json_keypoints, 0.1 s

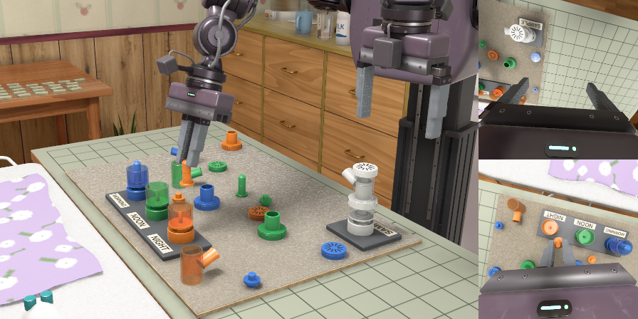R 668 -95 1005, 33 1 -94, 2 -100 0, 14. L 580 238 1125, 0 0 -100, 18 98 0, 110. Base. Camera 1348 631 1371, -70 -62 -35, -67 74 1
{"right": {"points": [627.8, -95.6, 1118.5, 667.5, -77.7, 1005.4, 668.3, -111.4, 1005.4]}, "left": {"points": [579.4, 238.0, 1244.7, 591.5, 302.0, 1124.7, 568.2, 174.1, 1124.6]}, "base": [0.0, 0.0, 0.000]}

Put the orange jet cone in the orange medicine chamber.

{"right": {"points": [657.6, -76.7, 1118.2, 698.2, -60.6, 1005.5, 699.0, -90.7, 1005.5]}, "left": {"points": [579.5, 238.6, 1244.4, 591.4, 302.5, 1124.4, 568.2, 174.6, 1124.4]}, "base": [-0.2, 0.1, 0.000]}
